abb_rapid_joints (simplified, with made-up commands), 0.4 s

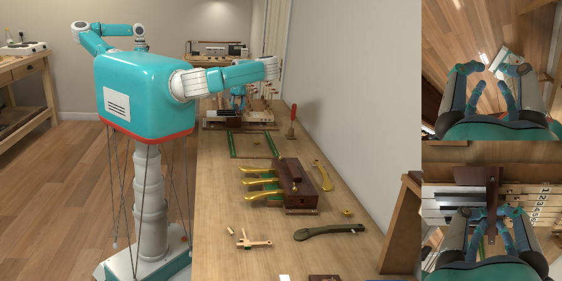R joints 91 41 -84 90 -83 80 -24, 482 -116 939, -1 1 -100, 2 -100 -1, 19, tips 0 -16 122, 16 0 123, 0 16 122, -17 0 122. L joints 82 114 -69 127 -68 90 17, 301 444 1069, 1 0 -100, 96 -27 1, 36, tips 0 25 123, 25 0 123, 0 -24 123, -25 0 123. Torso joints 434. Base. Camera -738 -1110 1460, 66 63 -41, 70 -71 2
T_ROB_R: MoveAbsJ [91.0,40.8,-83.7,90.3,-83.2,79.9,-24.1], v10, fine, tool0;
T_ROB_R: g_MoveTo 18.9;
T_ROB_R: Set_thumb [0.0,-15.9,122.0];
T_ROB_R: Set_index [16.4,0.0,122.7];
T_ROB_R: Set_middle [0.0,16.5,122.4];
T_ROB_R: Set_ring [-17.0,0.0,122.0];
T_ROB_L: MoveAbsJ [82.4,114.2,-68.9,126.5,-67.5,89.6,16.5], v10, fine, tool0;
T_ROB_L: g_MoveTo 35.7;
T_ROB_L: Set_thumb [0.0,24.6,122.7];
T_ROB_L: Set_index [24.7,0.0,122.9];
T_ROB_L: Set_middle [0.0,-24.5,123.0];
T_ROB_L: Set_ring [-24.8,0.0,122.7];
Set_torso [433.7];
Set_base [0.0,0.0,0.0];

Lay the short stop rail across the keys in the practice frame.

T_ROB_R: MoveAbsJ [90.4,40.5,-84.1,90.3,-83.8,79.3,-23.9], v20, fine, tool0;
T_ROB_R: g_MoveTo 4.3;
T_ROB_R: Set_thumb [0.0,4.1,110.0];
T_ROB_R: Set_index [-14.6,-2.0,100.7];
T_ROB_R: Set_middle [1.0,-12.5,104.4];
T_ROB_R: Set_ring [12.9,-2.0,101.1];
T_ROB_L: g_MoveTo 36.2;
T_ROB_L: Set_thumb [0.0,24.7,122.7];
T_ROB_L: Set_index [24.8,0.0,122.9];
T_ROB_L: Set_middle [0.0,-24.6,122.7];
T_ROB_L: Set_ring [-24.7,0.0,122.6];
